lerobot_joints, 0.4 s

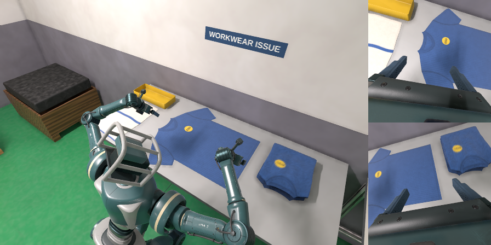R joints -2 116 31 120 -82 65 -135, 450 -316 1084, 70 1 -71, 2 -100 0, 110. L joints 118 61 -80 111 -94 93 -130, 479 279 1085, 61 0 -79, 1 -100 0, 110. Torso joints 255. Base. Camera -265 -514 1923, 62 44 -66, 58 -82 0
{"right_j1.pos": -2.3, "right_j2.pos": 116.4, "right_j3.pos": 31.3, "right_j4.pos": 120.3, "right_j5.pos": -82.4, "right_j6.pos": 65.0, "right_j7.pos": -135.0, "right_grip.pos": 100, "left_j1.pos": 117.7, "left_j2.pos": 61.5, "left_j3.pos": -79.8, "left_j4.pos": 111.3, "left_j5.pos": -94.0, "left_j6.pos": 93.3, "left_j7.pos": -130.4, "left_grip.pos": 100, "t1.pos": 254.9, "forward.pos": 0.0, "left.pos": 0.0, "turn_left.pos": 0.0}

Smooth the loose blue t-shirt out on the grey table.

{"right_j1.pos": -3.1, "right_j2.pos": 117.3, "right_j3.pos": 31.0, "right_j4.pos": 120.1, "right_j5.pos": -82.9, "right_j6.pos": 64.5, "right_j7.pos": -132.9, "right_grip.pos": 100, "left_j1.pos": 117.3, "left_j2.pos": 61.4, "left_j3.pos": -80.2, "left_j4.pos": 111.1, "left_j5.pos": -94.7, "left_j6.pos": 93.5, "left_j7.pos": -128.9, "left_grip.pos": 100, "t1.pos": 254.9, "forward.pos": 0.0, "left.pos": 0.0, "turn_left.pos": 0.0}
